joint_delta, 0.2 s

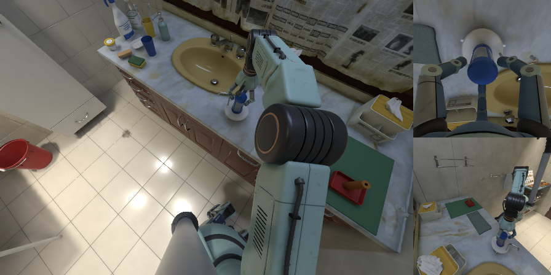R joints -56 53 49 -8 73 -32, 358 555 137, -1 0 -100, 0 100 0, 64, tips 0 -40 147, 35 20 146, -35 20 147. Torso joints 248. Camera 2 260 671, 19 34 -92, 87 -49 0

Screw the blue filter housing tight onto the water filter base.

R501503496504503273495t500505500i496498500m505498500
